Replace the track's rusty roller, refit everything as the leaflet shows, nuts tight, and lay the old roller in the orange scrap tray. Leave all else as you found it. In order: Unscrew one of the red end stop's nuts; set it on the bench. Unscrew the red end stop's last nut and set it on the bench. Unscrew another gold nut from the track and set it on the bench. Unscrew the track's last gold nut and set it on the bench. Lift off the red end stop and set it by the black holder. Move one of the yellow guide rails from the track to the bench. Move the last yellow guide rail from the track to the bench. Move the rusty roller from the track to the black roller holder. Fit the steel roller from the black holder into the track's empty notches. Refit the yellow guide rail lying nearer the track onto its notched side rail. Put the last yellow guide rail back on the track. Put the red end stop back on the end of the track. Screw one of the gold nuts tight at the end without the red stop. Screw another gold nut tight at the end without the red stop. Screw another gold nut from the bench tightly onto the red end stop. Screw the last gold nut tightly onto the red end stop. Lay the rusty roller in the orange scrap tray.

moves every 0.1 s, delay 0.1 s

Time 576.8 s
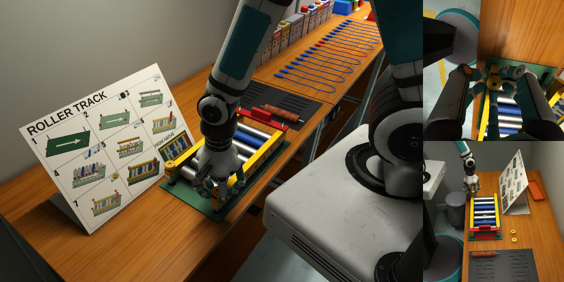C539 R503647382500600500466500594036t500474646i525492646m515521646r485521646l475492646e545492365

R501500500500446500500
R501499500500446500500
R501499501500447500500
R501499500500446500500
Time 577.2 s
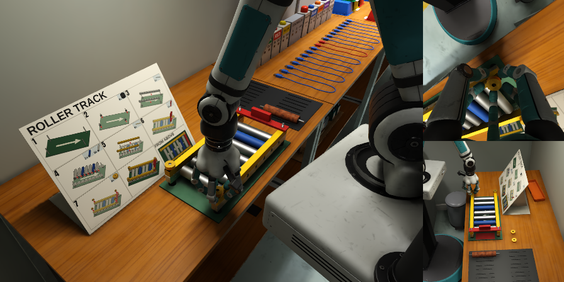C539 R503647383500600500409500541036t500474646i525492646m515521646r485521646l475492646e545492366

R501499500500446500500
R501499500500446500500
R501499500500446500500
R502500500500446500500
